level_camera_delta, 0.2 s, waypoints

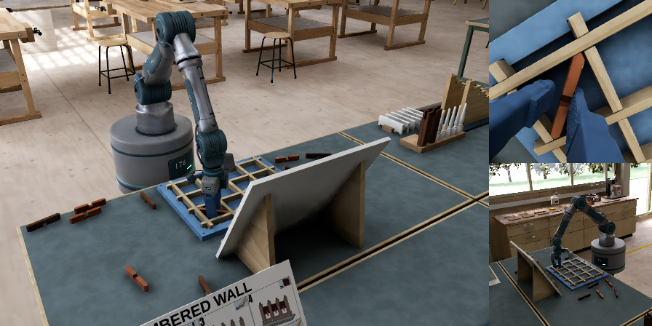R -97 809 1179, 1 100 2, 22 -2 98, 21. Base. Camera 825, 0 47 88, 100 0 0

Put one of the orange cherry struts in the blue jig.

R500500500499500501496 B500499500
